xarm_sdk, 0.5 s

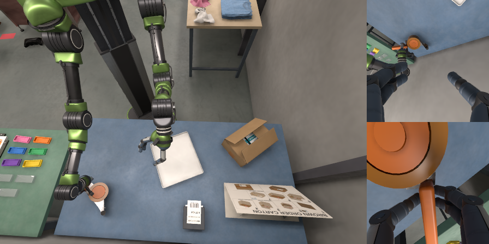R 544 -593 862, -15 -40 -91, 38 -87 31, 16, tips 0 -17 144, 12 16 146, -12 16 146. L 693 -156 1189, 5 -68 -73, 97 20 -12, 67, tips 0 42 146, 12 -42 147, -12 -42 147. Base. Camera 929 -105 1910, -37 20 -91, 53 85 -3
right.set_servo_cartesian([543.8, -593.1, 861.6, 160.9, 16.6, 18.2])
right.set_gripper_position(109)
right.move_thumb(0.0, -17.2, 143.9)
right.move_index(11.5, 16.1, 145.9)
right.move_middle(-11.5, 16.0, 145.8)
left.set_servo_cartesian([693.0, -155.8, 1189.0, -170.5, 42.4, 108.2])
left.set_gripper_position(451)
left.move_thumb(0.0, 42.2, 145.7)
left.move_index(11.5, -41.9, 146.7)
left.move_middle(-11.5, -41.6, 146.9)
base.move(0.0, 0.0, 0.0)

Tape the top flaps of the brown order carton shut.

right.set_servo_cartesian([554.7, -639.7, 883.4, 150.5, 24.7, 39.6])
right.set_gripper_position(9)
right.move_thumb(0.0, 2.6, 134.9)
right.move_index(11.5, -0.9, 138.8)
right.move_middle(-11.5, -0.1, 139.8)
left.set_servo_cartesian([692.8, -155.8, 1189.1, -170.5, 42.4, 108.2])
left.set_gripper_position(452)
left.move_thumb(0.0, 42.5, 145.7)
left.move_index(11.5, -41.8, 146.8)
left.move_middle(-11.5, -41.5, 147.0)
base.move(0.2, 0.1, 0.0)
